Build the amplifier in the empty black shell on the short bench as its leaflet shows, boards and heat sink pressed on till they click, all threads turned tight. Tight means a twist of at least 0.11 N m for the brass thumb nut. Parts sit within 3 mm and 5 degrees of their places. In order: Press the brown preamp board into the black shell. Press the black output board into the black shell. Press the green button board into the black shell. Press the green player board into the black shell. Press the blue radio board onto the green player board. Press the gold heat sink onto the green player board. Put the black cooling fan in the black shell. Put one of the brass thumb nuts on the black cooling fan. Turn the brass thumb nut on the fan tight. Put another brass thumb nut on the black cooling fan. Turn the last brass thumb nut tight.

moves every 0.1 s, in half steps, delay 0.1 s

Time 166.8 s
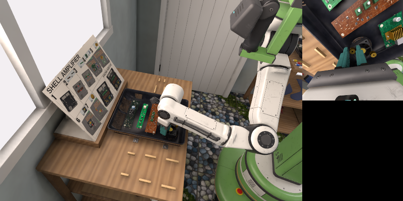C546 R531684376500600501555499583024e604636338

hold
hold
hold
hold
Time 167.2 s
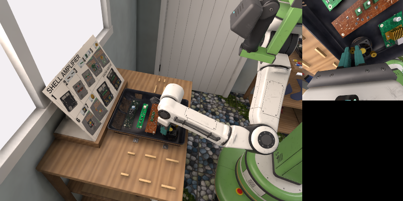C546 R531684375500600501555499583017e604636338

hold
R502500501500548500500e496476486
R501500502500594500500
R501500502500612500500e489452474
R501500502501614502500
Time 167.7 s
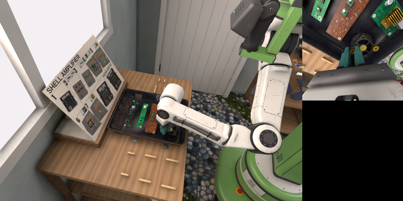C546 R531684375500600501590500543017e603630335

R500500500501614502500e490454478
R500500500501614502500
R500500500499614502500
R501500502499614502500e488460487
